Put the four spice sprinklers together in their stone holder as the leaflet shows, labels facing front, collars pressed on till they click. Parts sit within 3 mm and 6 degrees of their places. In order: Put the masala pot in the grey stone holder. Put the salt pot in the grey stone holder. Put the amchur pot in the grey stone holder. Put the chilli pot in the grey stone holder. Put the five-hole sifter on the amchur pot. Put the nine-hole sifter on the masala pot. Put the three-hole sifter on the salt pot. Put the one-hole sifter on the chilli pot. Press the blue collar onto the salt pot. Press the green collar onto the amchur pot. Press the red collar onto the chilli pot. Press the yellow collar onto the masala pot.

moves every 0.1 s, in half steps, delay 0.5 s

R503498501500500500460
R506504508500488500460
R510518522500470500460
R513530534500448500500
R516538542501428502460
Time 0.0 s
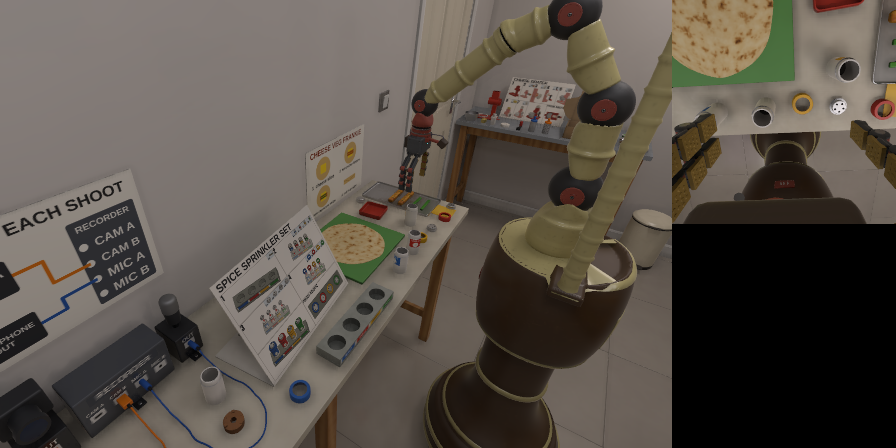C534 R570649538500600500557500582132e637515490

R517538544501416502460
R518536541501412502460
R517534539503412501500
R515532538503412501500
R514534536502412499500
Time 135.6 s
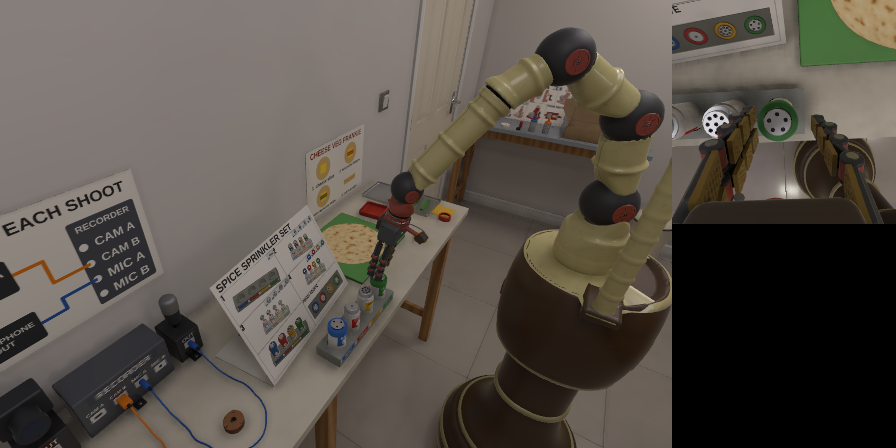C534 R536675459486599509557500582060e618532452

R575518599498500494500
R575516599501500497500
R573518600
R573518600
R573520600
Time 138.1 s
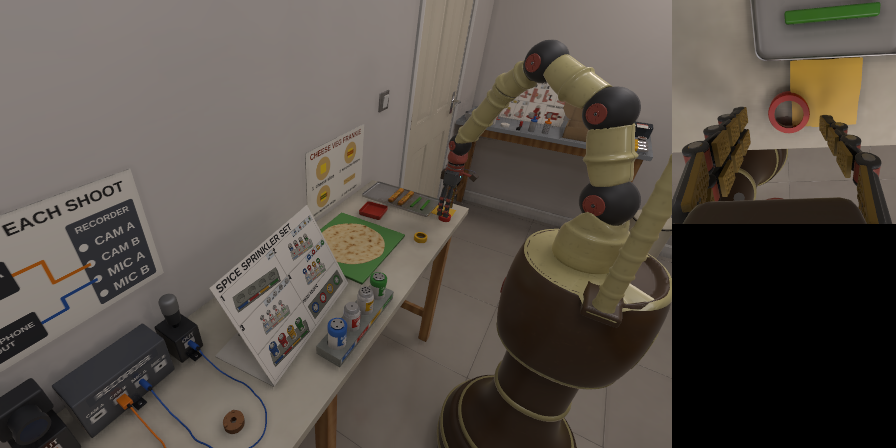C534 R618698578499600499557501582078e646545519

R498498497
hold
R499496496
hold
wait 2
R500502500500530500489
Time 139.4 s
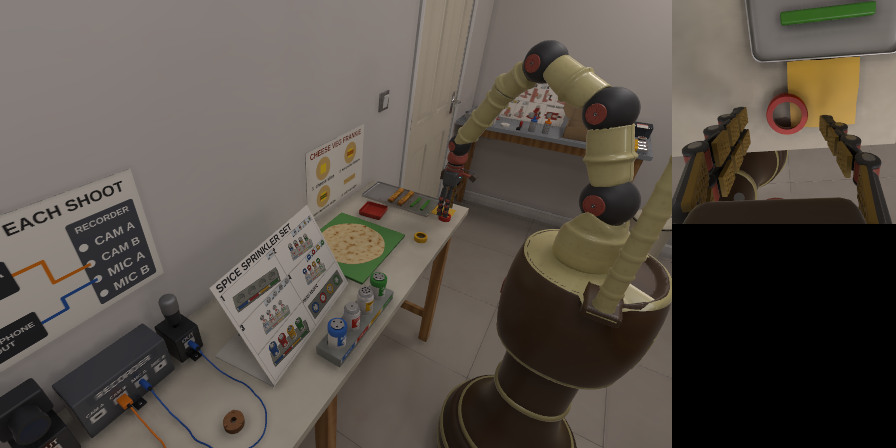C534 R618698578500600500564500577078e646546519

R501524497503524501460
R501516494500506500460
R501504497500500500460
R500496500500500500460
R501496497500500500460
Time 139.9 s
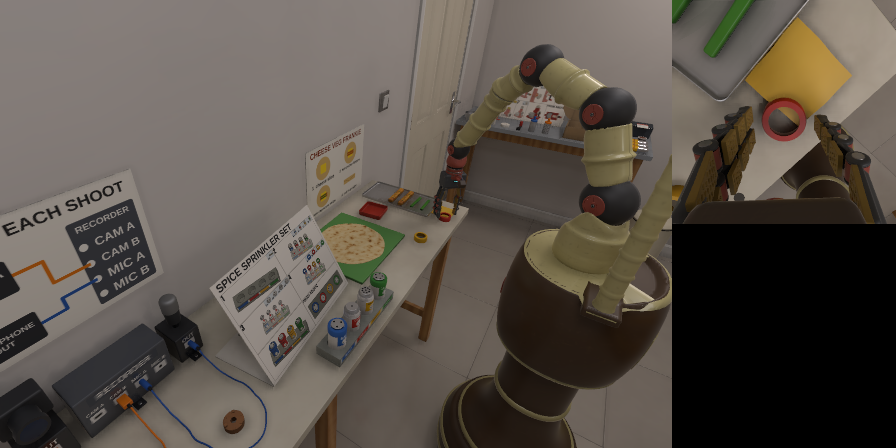C534 R618702579500600499599500511067e645549522

R501496497500500500490
R501496497500500500490
R501496497500500500490
hold
hold
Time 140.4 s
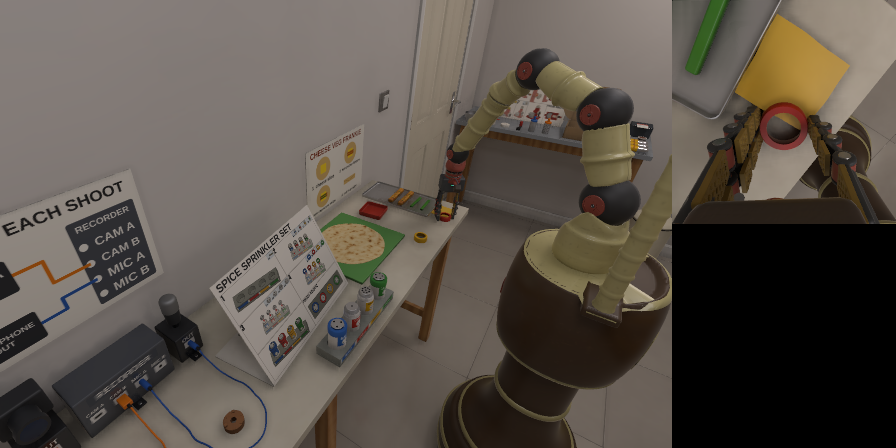C534 R618706579500600500600500500050e644551523

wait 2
R501470497
R499440496
R493416486501498502500
R482414469500496500500
R462426446499492498500
R445446424499488498500
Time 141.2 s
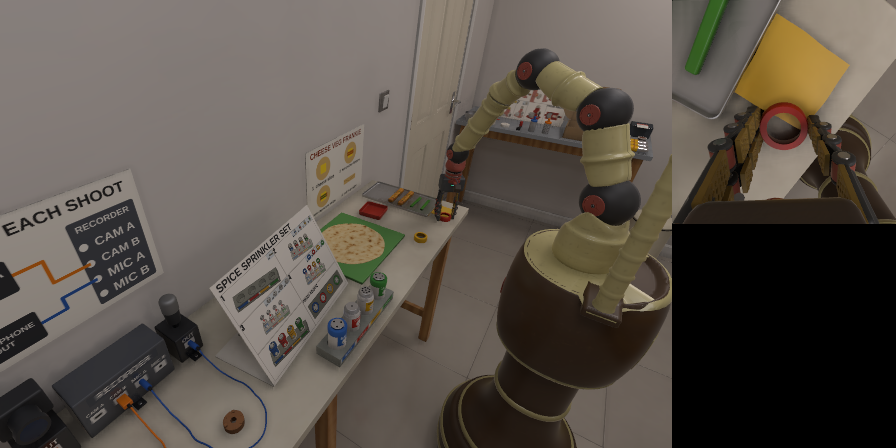C534 R618706579500600500600500500050e644551523

R433468405500486500500
R428482399498484501500
R429488396497484499500
R427488397498482501500
R428488394498480501500
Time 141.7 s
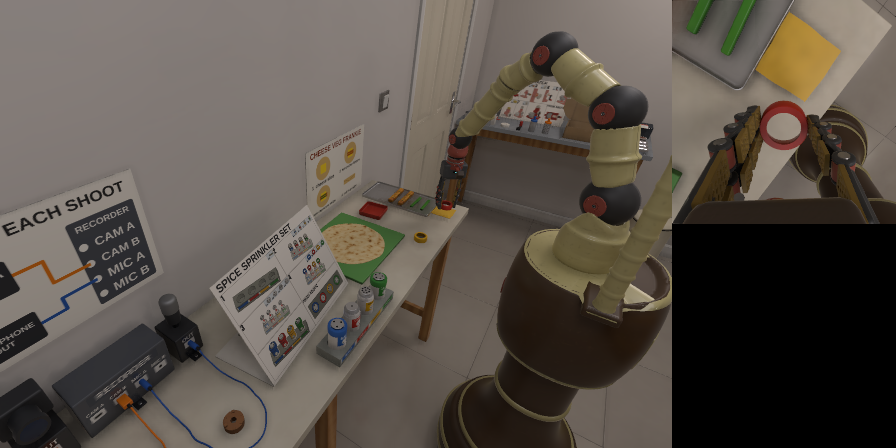C534 R614688573500600501600500503050e646539512

R426486395497480502500
R427486397497480502500
R427486397497480502500
R427488397498478501500
R427488397498478501500
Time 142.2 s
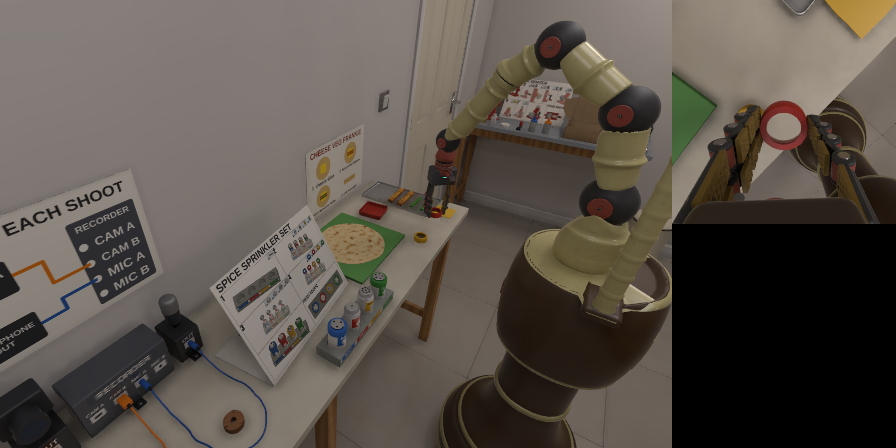C534 R596683547501600501598499517050e639532496

R427488397497478502500
R428486399497478502500
R428486399497476502500
R428488399498476501500
R428488399498478501500
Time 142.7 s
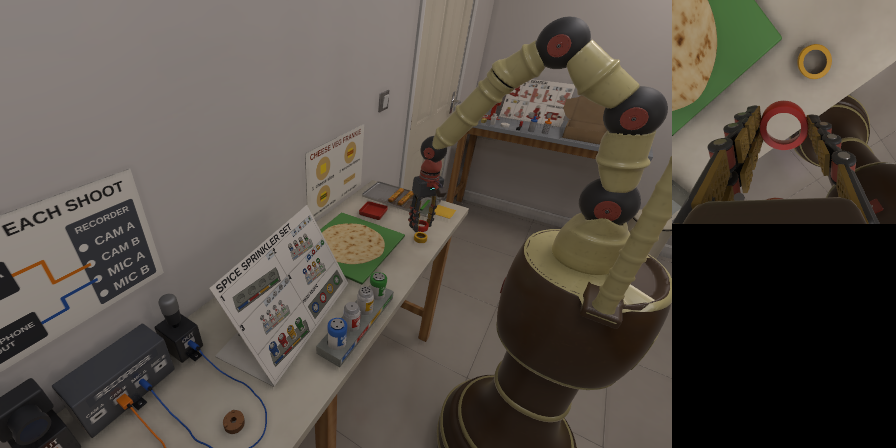C534 R576680520501600501594499535050e632529482

R428486399497478502500
R428486399497478502500
R428488399498480501500
R427488397497480499500
R427486397494480499500
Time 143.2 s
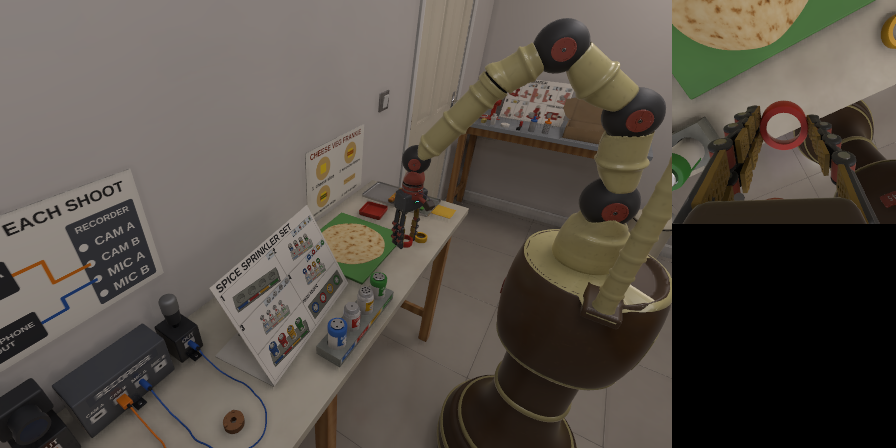C534 R557677492501600501584499554050e624530469

R430488398488482493500
R431488399483484485500
R432492404480484480500
R434496407480486480500
R442504416485488484500
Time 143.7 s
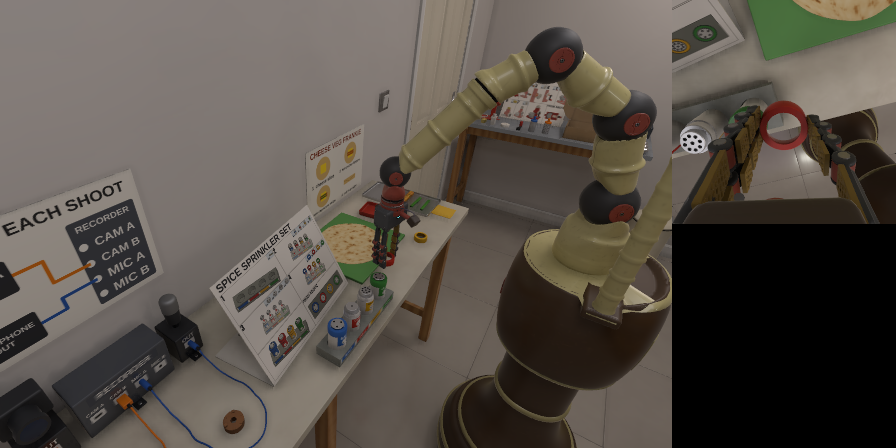C534 R537674465501600501572499569050e614533458

R452512427489490491500
R469520449492494496500
R483522471
R496514491
hold
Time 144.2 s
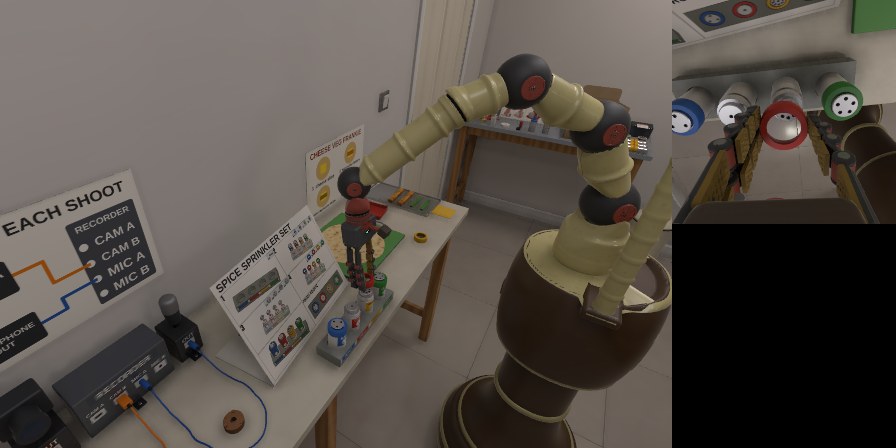C534 R519672439516598489561499579050e597546449

hold
hold
R502498499
hold
hold
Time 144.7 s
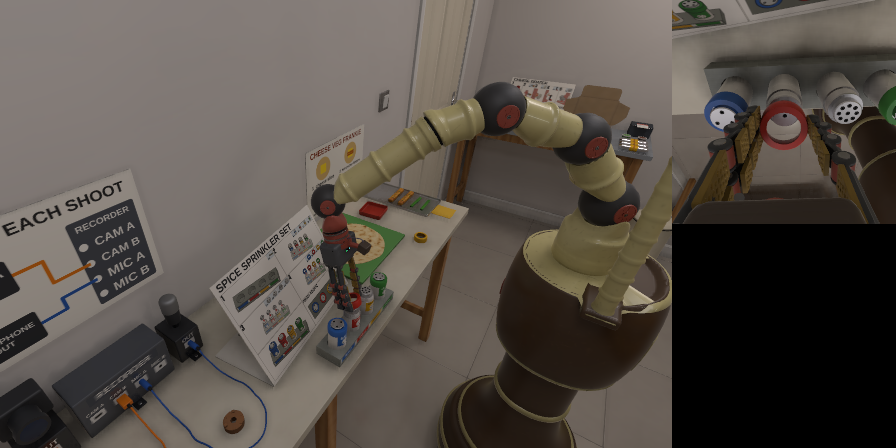C534 R511677427522596485557500582050e587556445

R504496502
hold
hold
hold
R503502501
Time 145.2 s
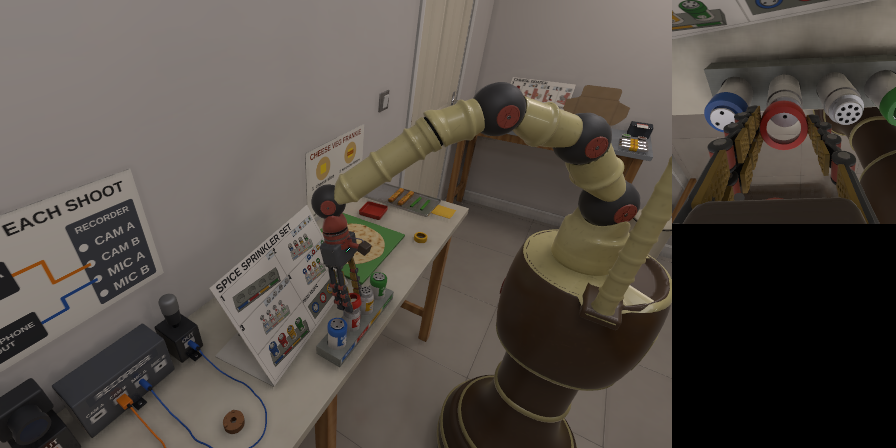C534 R511677427522597485557500582050e587557445

R502508503
R501512504
R499512503
R501510502
R503508501501502502500
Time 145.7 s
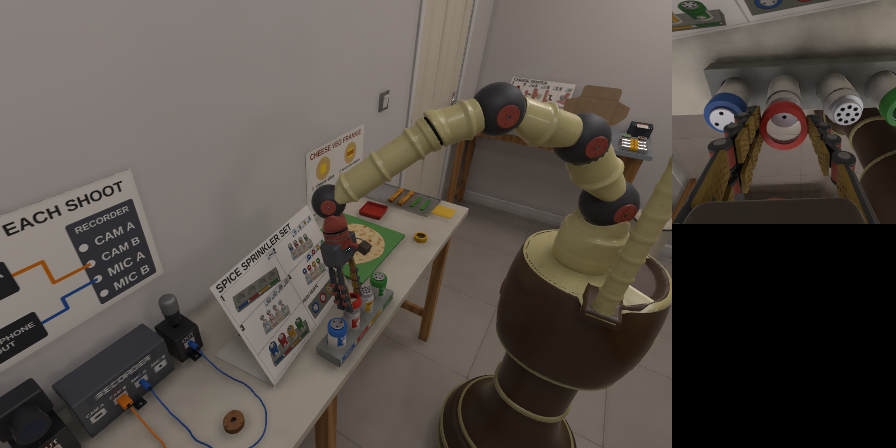C534 R511677427521597485557500582050e587556445

R508504497502502503500
R512500497503500505500
R509498496506498508500
R508496497508500512500
R506498498509500513500
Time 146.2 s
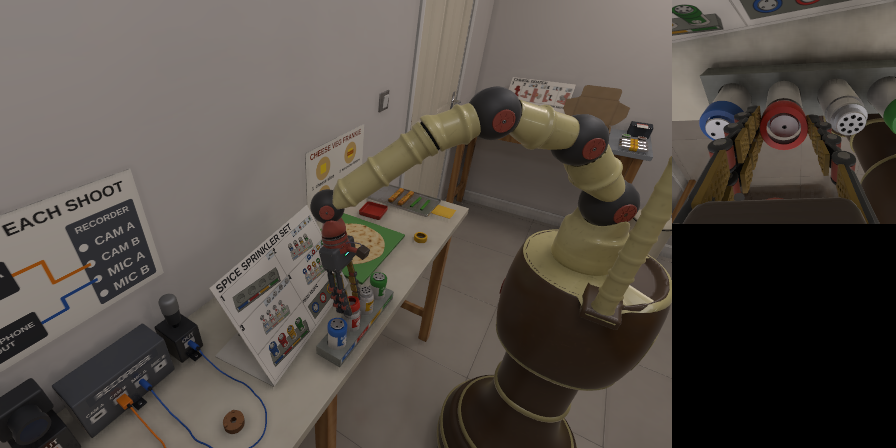C534 R510681427521597485557500582050e586559445

R506500498510500512500
R504502499512500514500
R504502499510500515500
R506504498509500513500
R504504499508500512500
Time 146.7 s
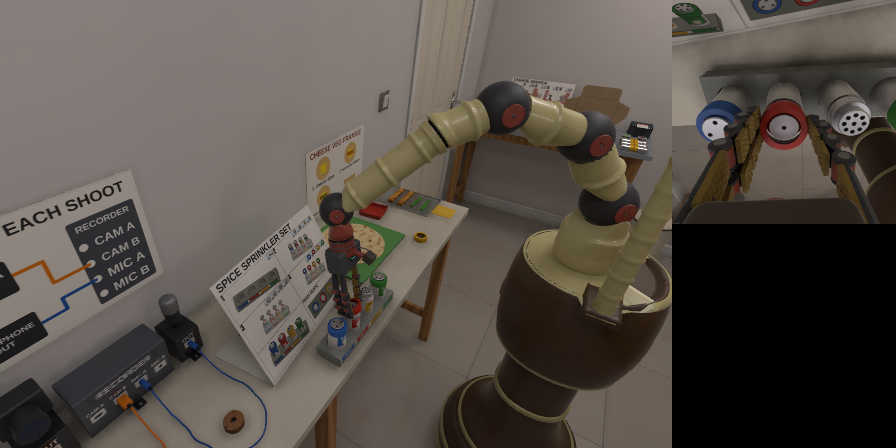C534 R511682426514598490558500582050e589556443

R504510499506500508500
R503514501
R503516501
R503522501
R503524501
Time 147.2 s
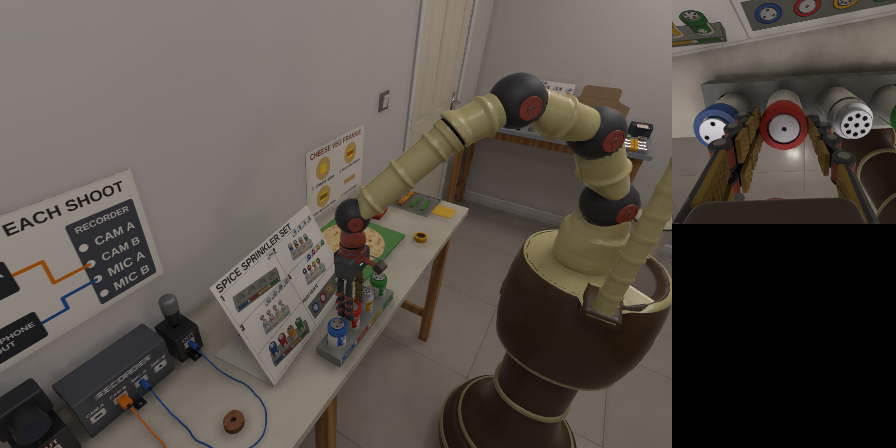C534 R512684426502600498557500582050e594551440

hold
hold
R506512501
R506502501
R506492501
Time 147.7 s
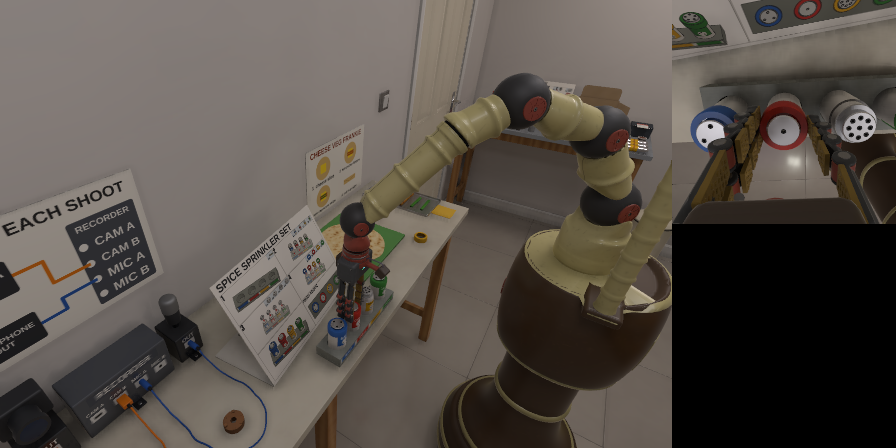C534 R512686426499600500558500582050e594551439

R507486500
R507484500
hold
hold
hold
hold
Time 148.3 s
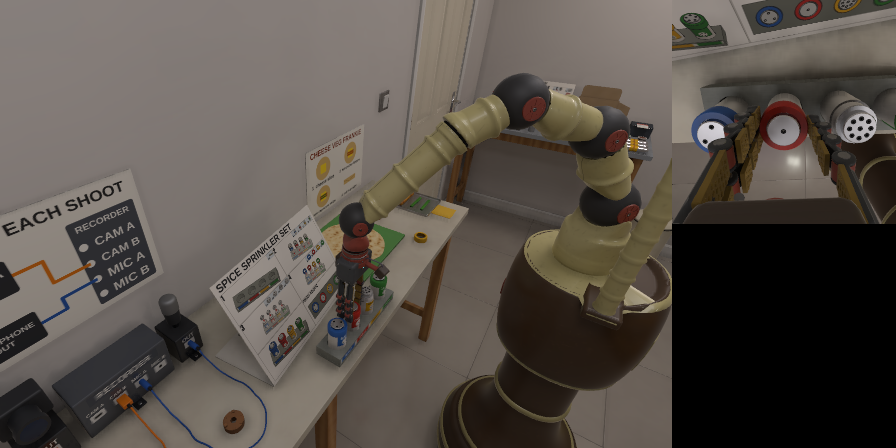C534 R512686426500600500557500582050e595551439

hold
R504494502
hold
hold
hold
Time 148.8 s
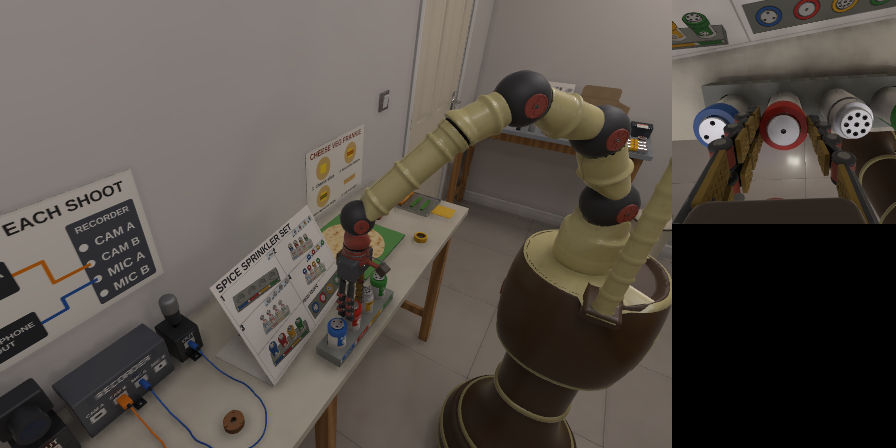C534 R512684426500600500557500582050e596550439

R503504501
R503510501500500500510
hold
hold
hold
hold
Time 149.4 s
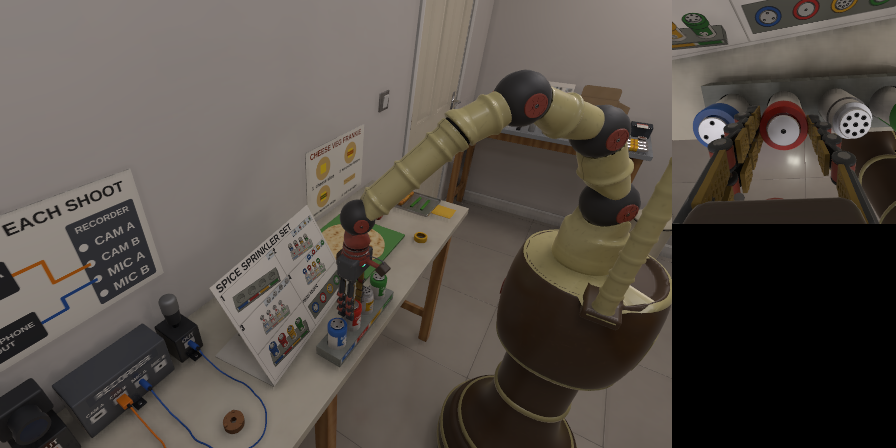C534 R512684426500600500558500582050e596550439

hold
hold
hold
R504470502
R506440506
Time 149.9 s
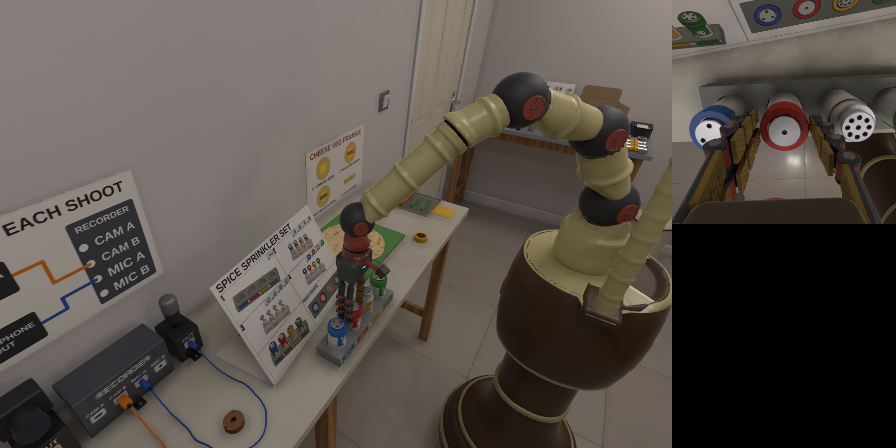C534 R512686426500600500558500582059e595551439

R517420522
R534424545500500500519
R550452572
R563486595
R570508607501500497500
R570512610
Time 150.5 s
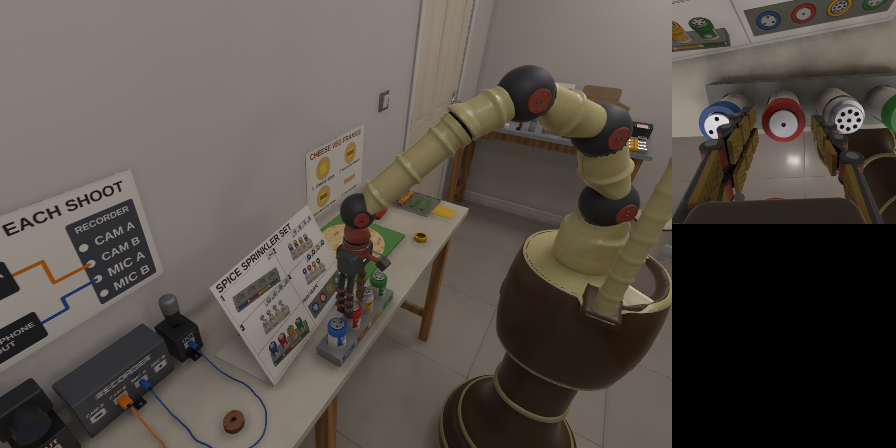C534 R512678427499600500557500582060e597547440

R572514609
R573512607
R573512607
R572512609
R572514609
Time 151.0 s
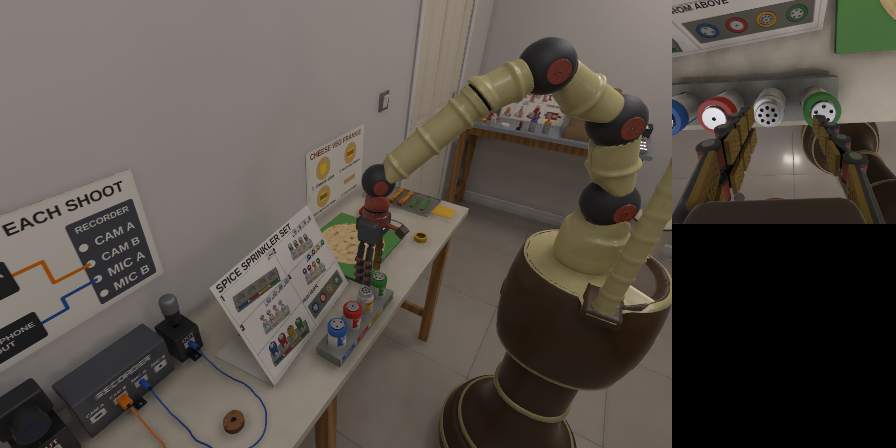C534 R527672449499600499557501582067e609536450

R570514610
R572514609
R572512609
R572512609
R573514607
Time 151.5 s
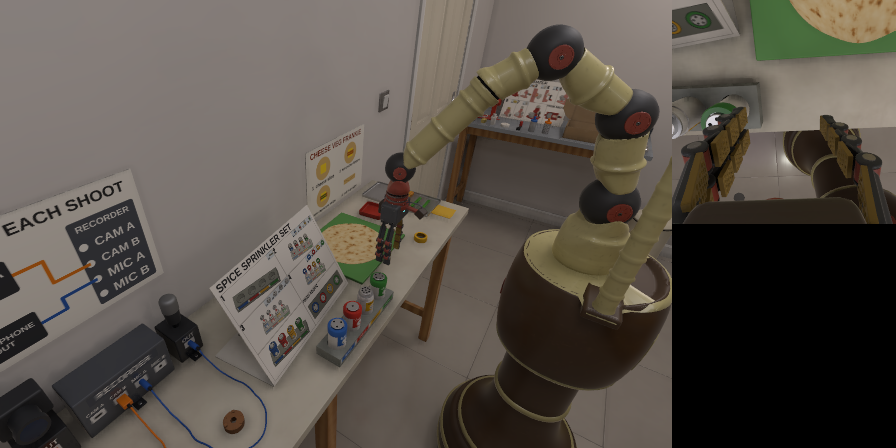C534 R545676478499600499557501582079e618532463

R572516609
R569518608
R567524602
R563530595
R554544582
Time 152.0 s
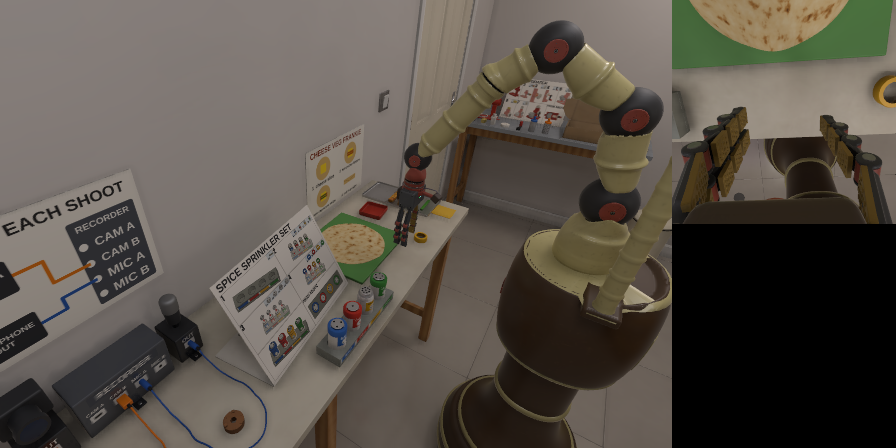C534 R563680507500600499557501582079e625531476

R543552565
R528552539
R513540520
R505522504
hold
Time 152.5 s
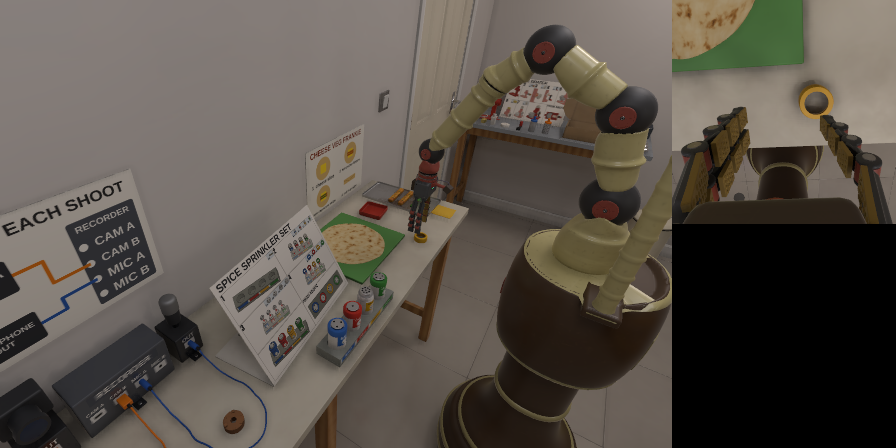C534 R580687533499600499557501582079e630534490

hold
hold
R501498502
hold
R503508501500500500488
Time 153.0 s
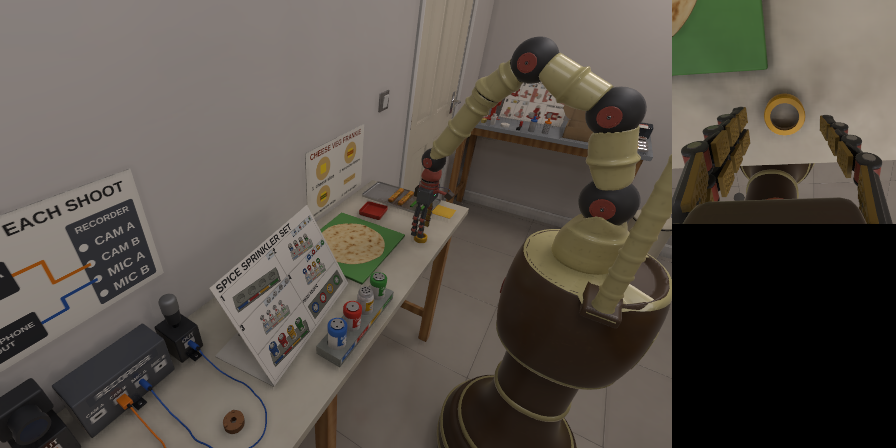C534 R585698541500600499557501582079e628541500

R503524501
R503536501
R503536501
R502524499
R502510499
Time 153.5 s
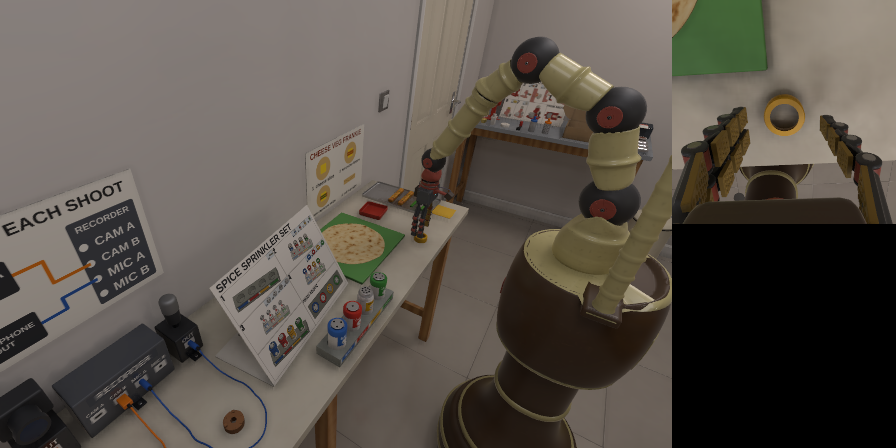C534 R585698541500600500557500582079e628541500

hold
hold
R502496499501500502460
R502496499500500500460
R502496499500500500460
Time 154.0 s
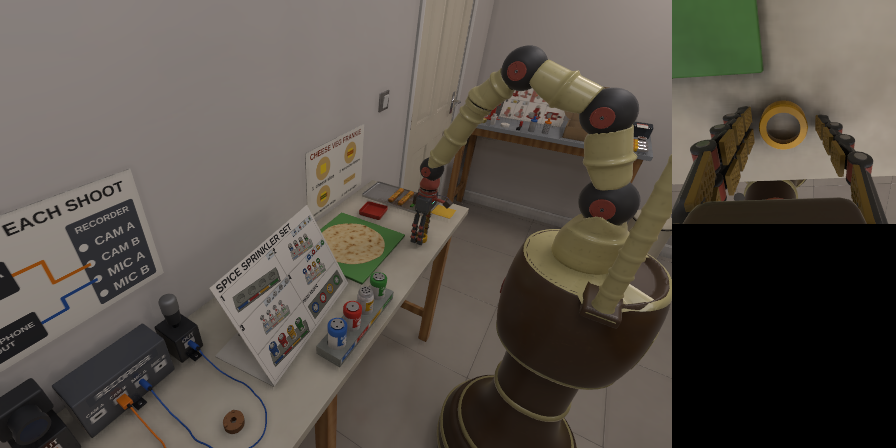C534 R585706541500600499557500582067e625547503

R502498499500500500460
R502498499500500500490
R502498499500500500490
R502498499500500500490
hold
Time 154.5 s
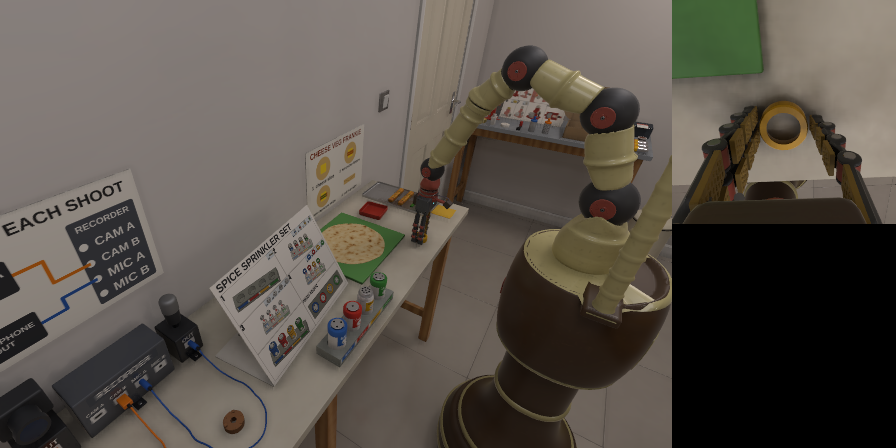C534 R585706541500600500557500582053e625547503

hold
hold
hold
hold
R502472499
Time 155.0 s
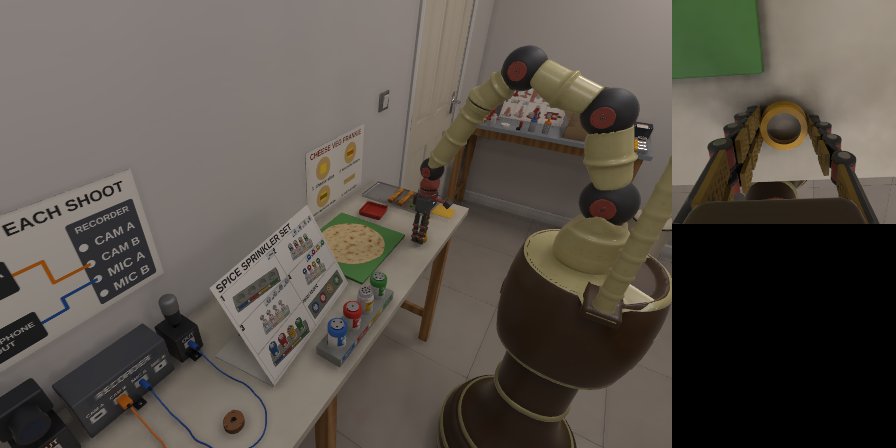C534 R585706541500600500557500582050e625547503

R499444496
R488422479
R476420456
R457434430
R442454411
R434468400
R433472395
R436472396
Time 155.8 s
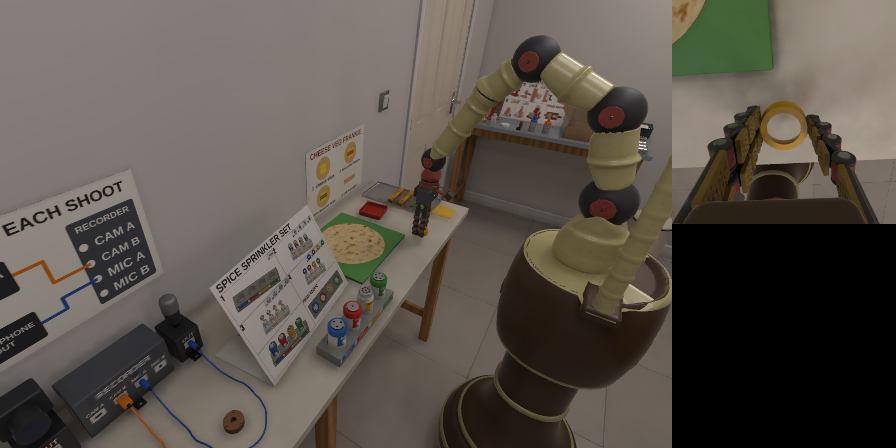C534 R583694538500600500557500582050e628540498

R436470399
R436470399
R435470397
R435472397
R435472397
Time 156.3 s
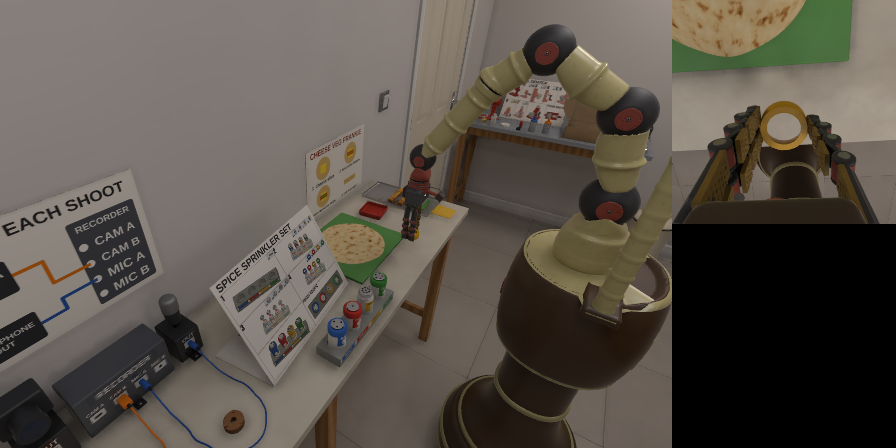C534 R567684514501600501557499582050e626533482

R436470399497500499500
R436470399494500494500
R437472398487500487500
R436476399482500480500
R439484404480500477500
